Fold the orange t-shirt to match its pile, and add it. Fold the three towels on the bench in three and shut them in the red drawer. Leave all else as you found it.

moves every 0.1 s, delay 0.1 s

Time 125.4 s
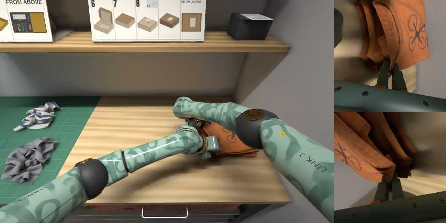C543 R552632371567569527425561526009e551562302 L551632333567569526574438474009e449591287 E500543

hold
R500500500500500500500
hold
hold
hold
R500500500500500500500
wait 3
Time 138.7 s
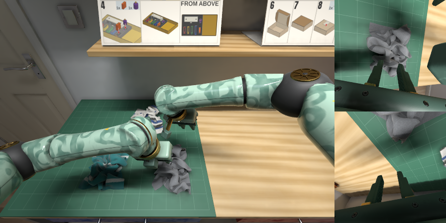C544 R521611345540588527413528540032e563540305 L495616312525594523596479481032e410578291 E500543

R500502473500513507500 L493500492500515504500
R500502474500514507500 L494501492501515504500
R500502475500514507500 L495502493501515504500
R499503476500513507500 L495502493500515504500
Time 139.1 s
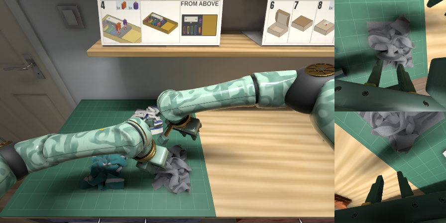C544 R521612334535592520420518557032e568537304 L492617309525595518590484460032e407576291 E500543

R499504477500513507500 L495502493500515504500
R499504477499513507500 L495502493501515504500
R499503478499513507500 L496502494501515504500
R499504479500514507500 L496502494501515504500
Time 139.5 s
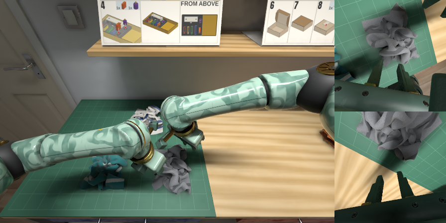C544 R520614323527595514432509573032e573536304 L489618306522597513578491438032e406575291 E500543

R499505480500514507500 L496502494500515504500
R499505480500513507500 L496503494500514504500
R498505481500513507500 L496504495501514504500
R498505482500513507500 L497504495501515504500
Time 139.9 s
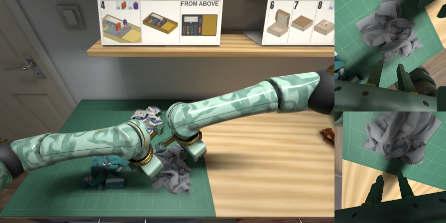C544 R520616315520597510446502584032e576537303 L488619304519598510565495424032e406575291 E500543

R498506482500513507500 L497504495500515504500e502503499
R499507483500513507500 L498504496500515504500
R499507484500513507500 L498504496501515504500
R499506485500513508500 L498504496501515504500
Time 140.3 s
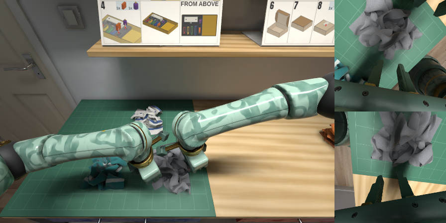C544 R519619308511599508463497593032e580538302 L487621303515599507547499412032e407576291 E500543

R498507485500513508500 L498505497501514503500
R498508485500513507500 L499506497500514503500
R498509486499512506500 L499507496500515504500
R498512487498511505500 L499510497499515504500
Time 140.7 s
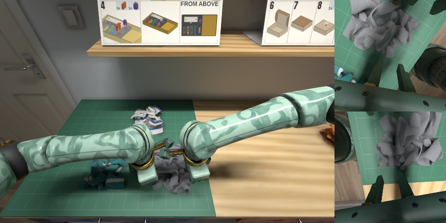C544 R518623302502600507482494598032e585542300 L486624301512599505526502404032e408576291 E500543

R498516487496510504500 L500514497499515503500
R498518489496509503500 L500516497499513503500
R498518491497508502500 L500516497499511503500
R499514493498505502500 L500513498499509502500
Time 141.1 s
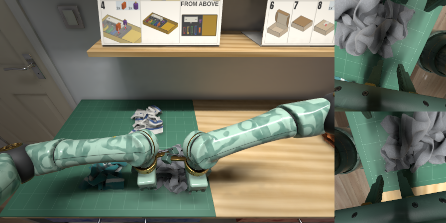C544 R517630297497600502497498600032e587548299 L486630300507600501506501400032e410579291 E500543

R499509495498503502500 L500509499499506501500
R499505498499502501500
L500501499500501500500
hold
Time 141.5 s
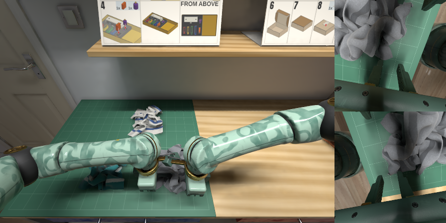C544 R517633296495600500502500600032e587552298 L486633300505600500498500400032e411581290 E500543

hold
hold
hold
L500499500
hold
R500499500
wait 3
R501506500 L500506501
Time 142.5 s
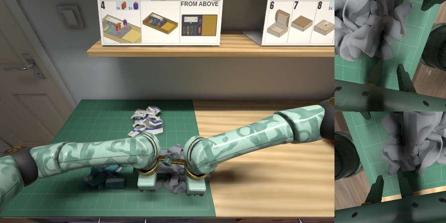C544 R517633296495600500502500600032e587552298 L486633300505600500498500400032e411581290 E500543

R502513501500500499500 L501513502500500501500
R502516501 L502515503
R502515501 L502515502e505511494
R502515501500500499500 L501515502e504512494
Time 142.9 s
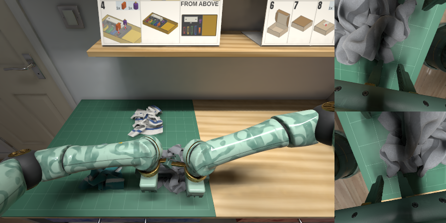C544 R517639296496600500502500600032e587555298 L486639301504600500498500400032e412583289 E500543

R502514501 L501514502501500501500e504509495
R501509500 L501508501
L501503500
hold
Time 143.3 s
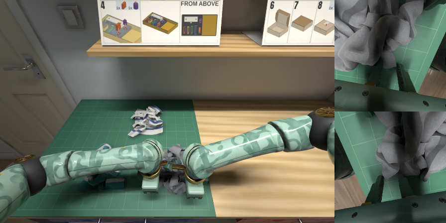C544 R518643297497600500502500600032e586558297 L487643302503600500498500400032e414586287 E500543

hold
hold
R500500500 L500500500
R500502500 L500501500
L500502499
